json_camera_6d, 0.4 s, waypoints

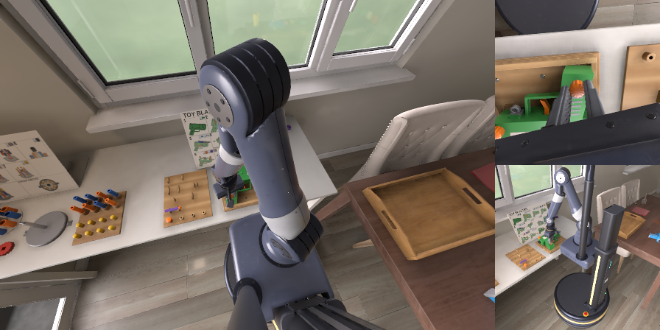R -74 133 721, -1 53 85, -90 37 -24, 21. Base. Head -13 58. Camera 1519, 0 -53 -85
{"arm": {"position": [-0.074, 0.133, 0.721], "rotation": [0.445, 0.763, -0.470, -0.896, 0.374, -0.241], "gripper": 0.021}, "base": [0.000, 0.000, 0.000], "head": [-0.228, 1.012]}

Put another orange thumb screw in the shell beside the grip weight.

{"arm": {"position": [-0.074, 0.138, 0.728], "rotation": [0.445, 0.763, -0.469, -0.896, 0.374, -0.241], "gripper": 0.012}, "base": [0.000, 0.000, 0.000], "head": [-0.228, 1.011]}
